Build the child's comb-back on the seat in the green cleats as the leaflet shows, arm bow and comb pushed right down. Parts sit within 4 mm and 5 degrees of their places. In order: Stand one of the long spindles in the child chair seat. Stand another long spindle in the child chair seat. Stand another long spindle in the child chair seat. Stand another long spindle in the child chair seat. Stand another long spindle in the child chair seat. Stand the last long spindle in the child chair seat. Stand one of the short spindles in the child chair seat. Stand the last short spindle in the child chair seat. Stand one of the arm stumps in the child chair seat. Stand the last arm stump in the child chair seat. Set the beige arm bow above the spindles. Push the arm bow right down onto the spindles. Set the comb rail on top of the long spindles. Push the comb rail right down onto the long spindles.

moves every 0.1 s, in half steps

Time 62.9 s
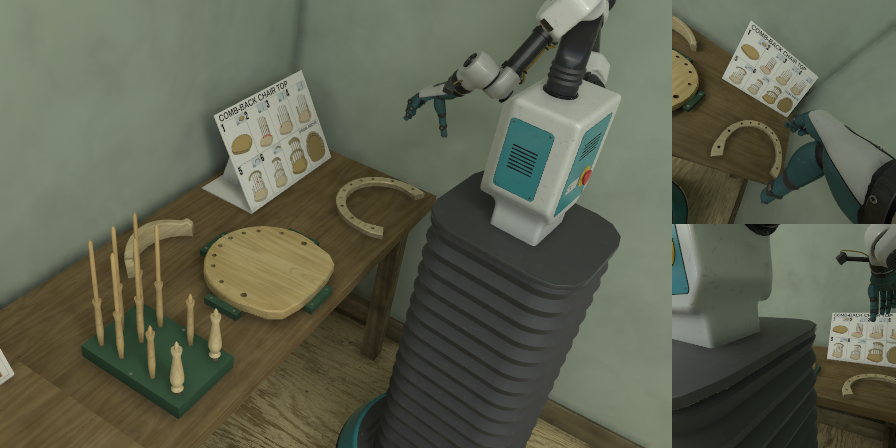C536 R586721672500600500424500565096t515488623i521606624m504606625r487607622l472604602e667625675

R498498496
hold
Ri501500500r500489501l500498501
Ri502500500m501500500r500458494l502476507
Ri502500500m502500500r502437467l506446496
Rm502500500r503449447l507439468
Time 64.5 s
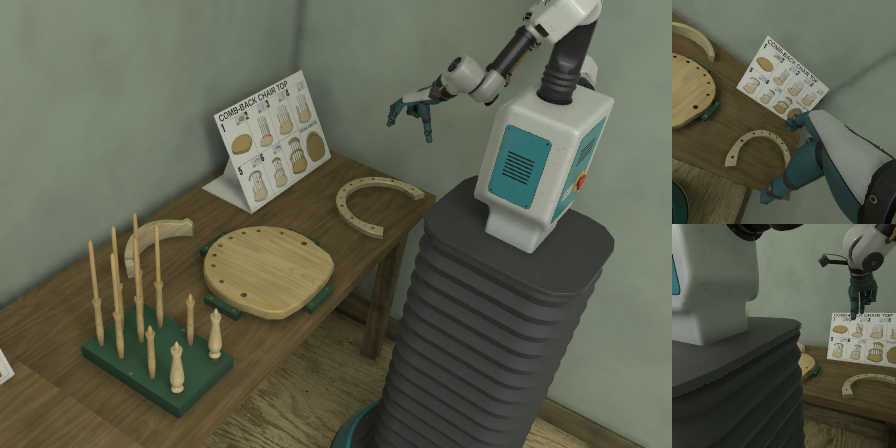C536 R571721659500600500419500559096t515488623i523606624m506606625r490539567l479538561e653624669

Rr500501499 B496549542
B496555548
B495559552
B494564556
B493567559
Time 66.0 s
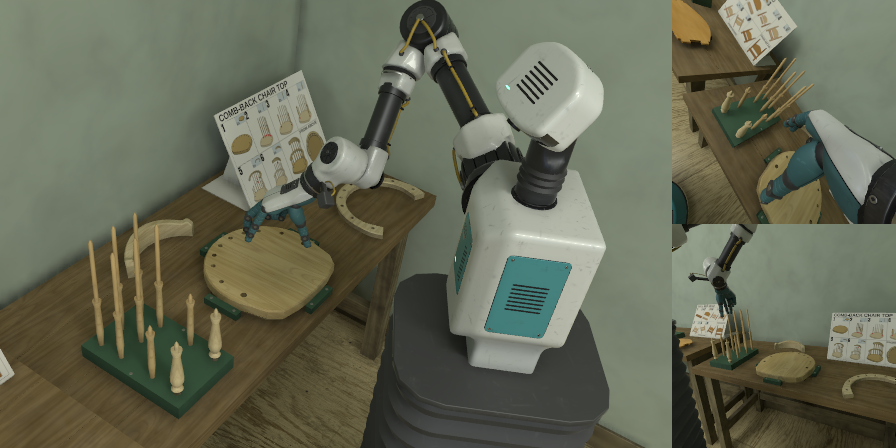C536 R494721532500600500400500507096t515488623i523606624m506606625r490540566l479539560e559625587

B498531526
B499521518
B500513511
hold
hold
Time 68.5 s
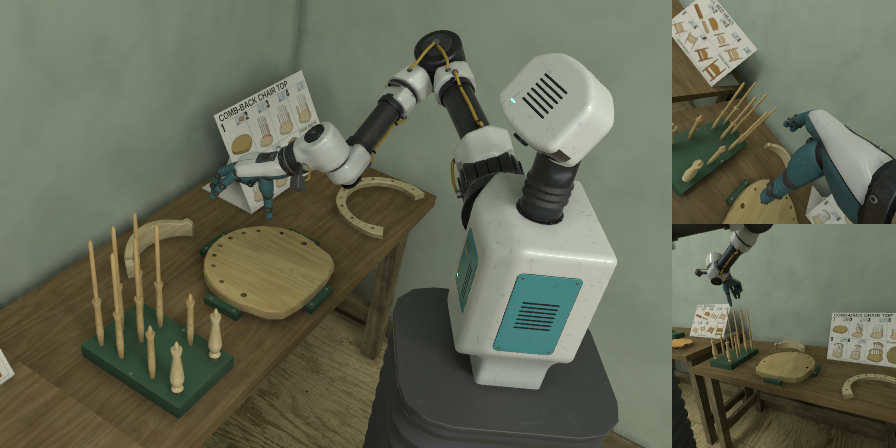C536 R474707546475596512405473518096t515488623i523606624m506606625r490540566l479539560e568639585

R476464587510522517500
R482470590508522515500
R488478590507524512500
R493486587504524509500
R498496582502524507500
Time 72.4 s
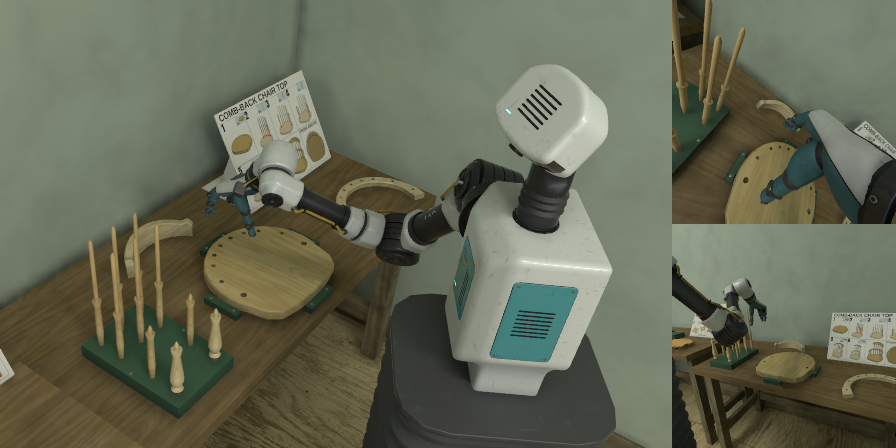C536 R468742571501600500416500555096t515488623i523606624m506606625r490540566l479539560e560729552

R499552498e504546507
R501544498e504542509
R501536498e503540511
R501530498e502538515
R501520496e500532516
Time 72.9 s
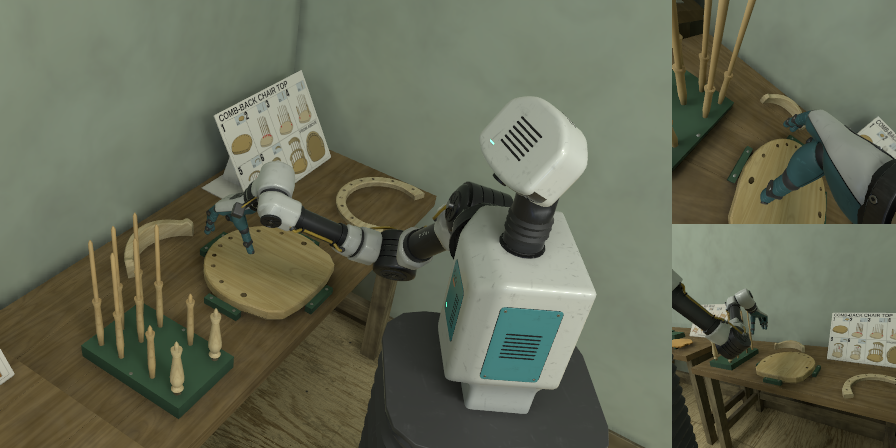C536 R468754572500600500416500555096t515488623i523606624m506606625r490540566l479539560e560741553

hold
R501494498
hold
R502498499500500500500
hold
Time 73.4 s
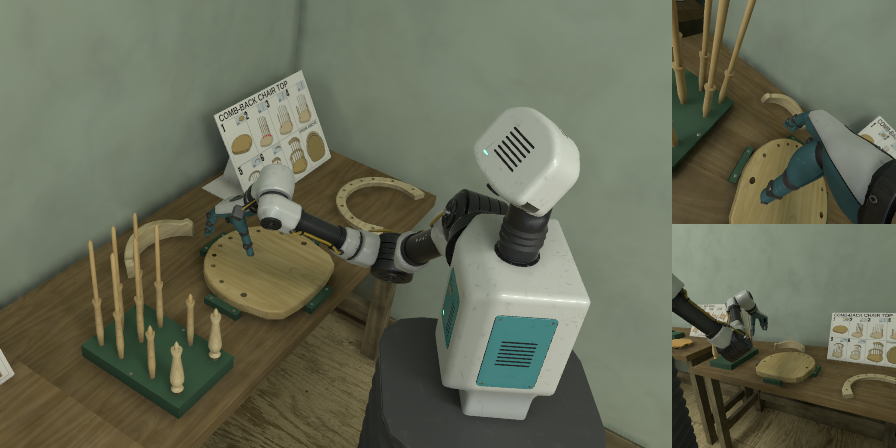C536 R468755572500600500416500555096t515488623i523606624m506606625r490540566l479539560e560743554

hold
E488496
E462488
R501498496 E428478
E394468
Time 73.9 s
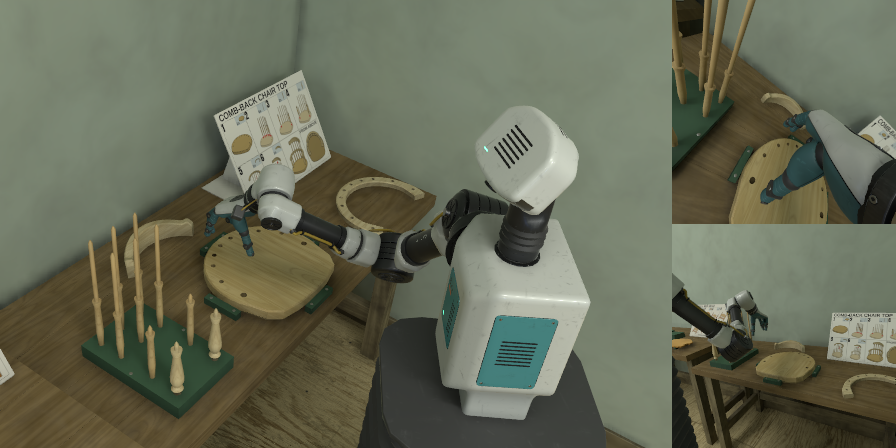C536 R468755572500600500416500555096t515488623i523606624m506606625r490540566l479539560e560743554

E368460
E355455
E354455
E368459
E394467
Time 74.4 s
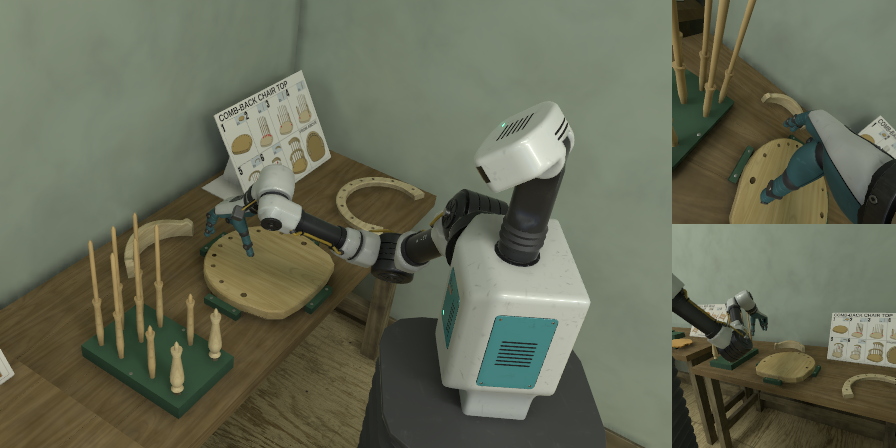C536 R468755572500600500416500555096t515488623i523606624m506606625r490540566l479539560e560743554

E430478
hold
hold
hold
hold
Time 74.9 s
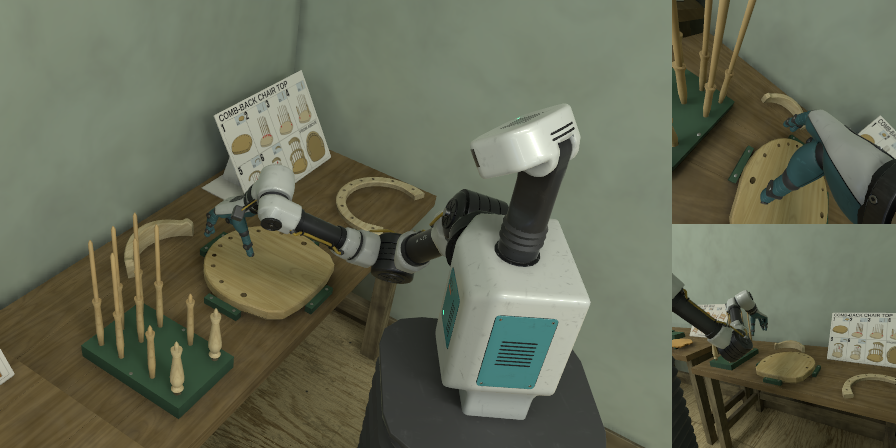C536 R468755571500600500416500555096t515488623i523606624m506606625r490540566l479539560e560743554

hold
hold
R476516479492508509500t500502501i500497501m500498500
R450534460486518517500t500512501i500485501m500488500
R434548445482524522500t500511501
R434546445482524522500t500513501i501489500m500488500
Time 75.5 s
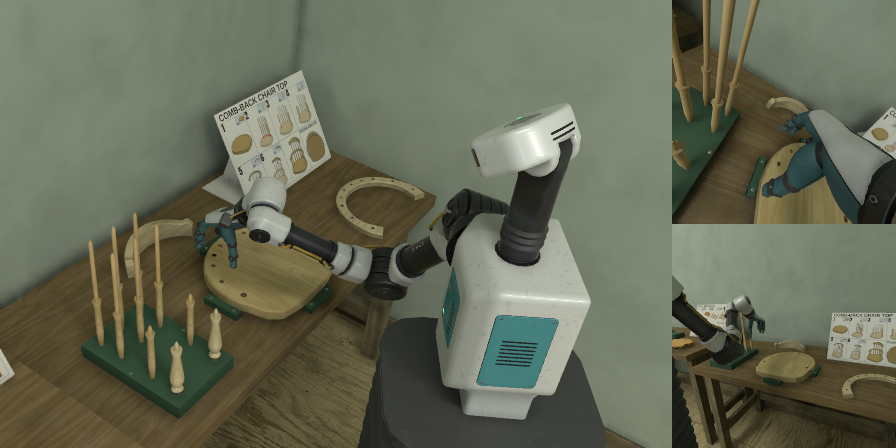C536 R459761565491599492422498563082t515497624i523592626m506597625r490540566l479539560e555748543

R435546446482524522500t500512500i501490500m500488500
R438544449482524522500t500512500i500489500m500488500
R437546447482524522500t500511500i500489500m500488500
R443542450483522520500t500511500i500488500m500488500
R461526465490514513500t500510500i500490500m500488500
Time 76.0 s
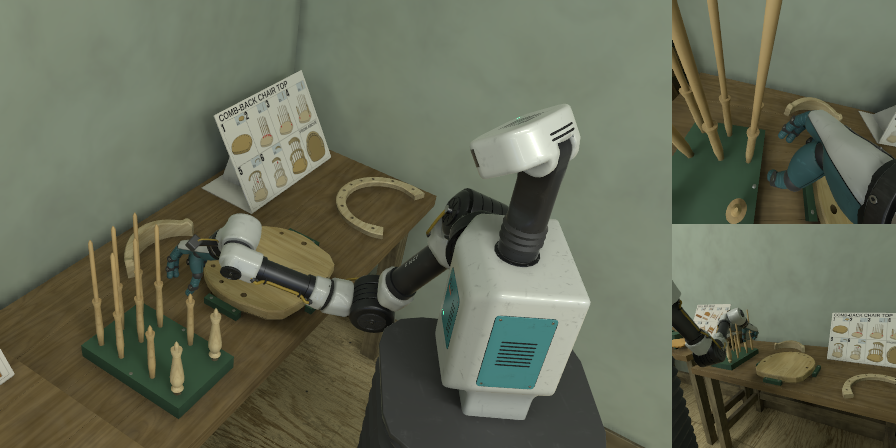C536 R442773552471594480437497578049t515514625i524577626m506579625r490540566l479539560e547752524

R487508485496506504500t500509500i500494500m500495500
Rt500503500i500497500m500495500
Rt500503500
Rt500503499i500497499m500497499r500500499l500500499
Rt501513497i499493498m500493498r500500497l500500498
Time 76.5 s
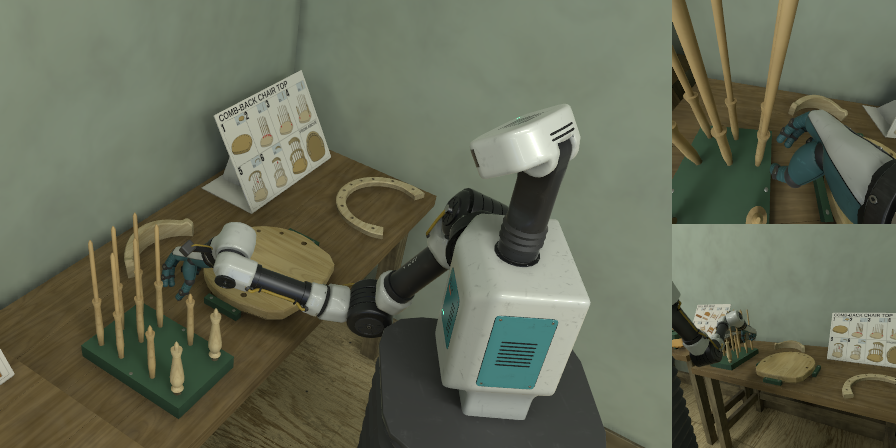C536 R440775550468593479439497579032t515523624i524569625m506570625r490540566l479539560e546752522

R500498497t500501500i500501500m501500500r500500499l501500500
R487504488500500503500i500503501m500502501r500500501l500500501
R476510479
R473512474i500501500
R476510476t500505500i500494500m500495500
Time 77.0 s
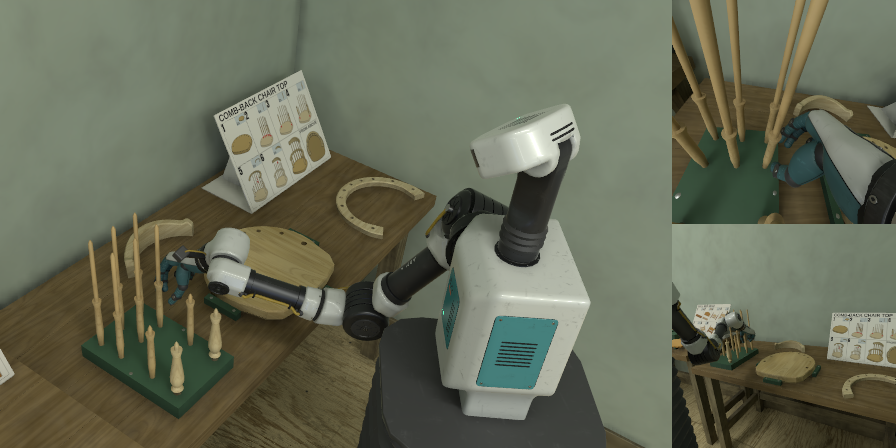C536 R436777547468592479439496579031t515524624i524570626m506570625r490540566l478539560e543751519

R484504485
R493500493t500505500m500495500
Rt500504500i500494500m500495500
Rt500504500i500494500m500495500
Rt500504500i500494500m500495500
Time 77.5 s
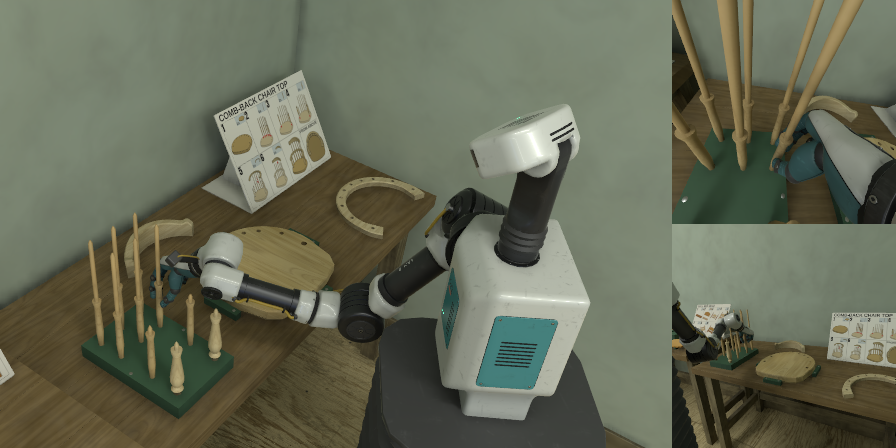C536 R433778545467592479439496579015t515531624i524561626m506562626r490540566l478539560e541750517

Rt500504500i500494500m500495500
Rt500504500i500494500m500495500
Rt500499500i500499500m500494500
Rt500499500m500494500
Rt500506498i499495498m500499498
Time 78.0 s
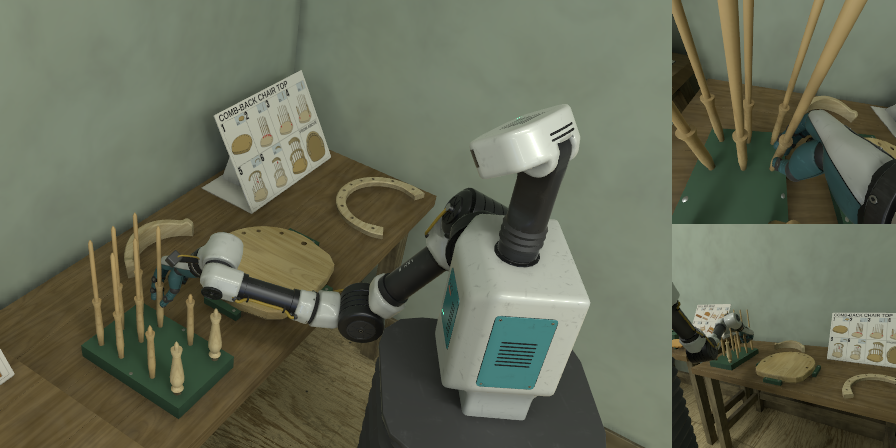C536 R433778545467592479439496579009t515531625i524557626m506555626r490540566l478539560e541750517

Rt501514496i499492497m500498497r500500498l501500498
R503484497t501514496i499492498r500500497
R503462497t502514496m500496498l501501497
R501438499i497491497r500500497
R501424501r500500497l501500497
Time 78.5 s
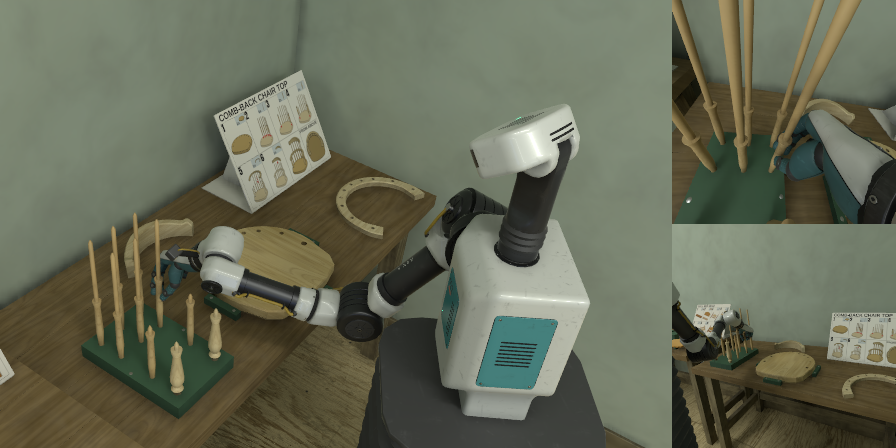C536 R433772545467592479439496579006t514535624i525556626m506556625r490540563l479540557e540750517

R509432520500500497500m499495498r500500497l500500498
R519454552500500494500t504513496r500500497l500500498
R530476584500500494500i498490496r500500497l500500498
R534490600500500494500t504514496l500501498
R536496604500500492500r500501498l500501498
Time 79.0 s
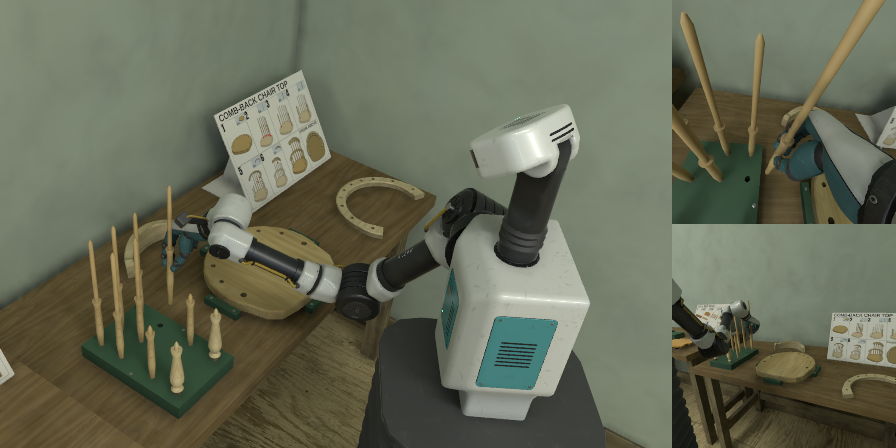C536 R438762560471593479439498580006t514535624i525556626m506555625r490540559l479540553e541747531

R536496601500500492500t504515495r500501498l500501498
R536496601500500492500i497489496
R537496603500500492500r500501499l500501499
R537496603500500492500i497488496
R536496604501500493500t504515495m500496498r499502499
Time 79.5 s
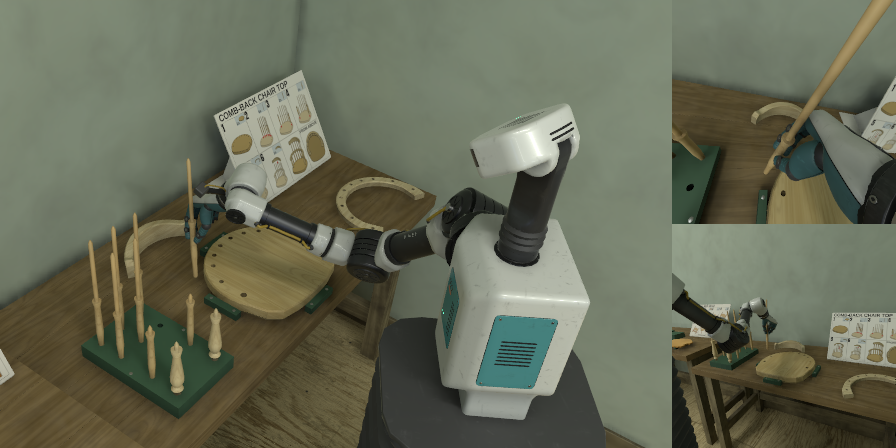C536 R447763586478595479439504579005t515535624i525556626m506555625r490541557l478542551e547739552

R531500591500500494500
R525508569t504516495i496487495
R516512541500500497500
hold
hold
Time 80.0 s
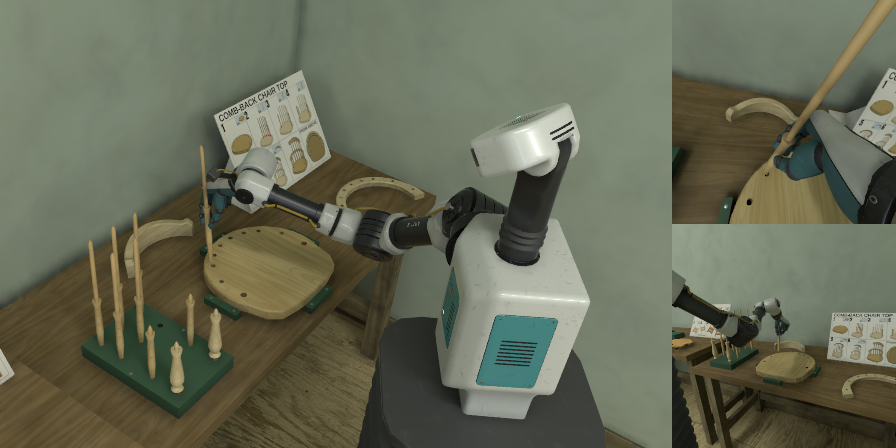C536 R452765602481596478439506579005t515535624i525556627m506554624r490542556l478542551e549733560

hold
R503496497
R503498500
R506504506
R510510510
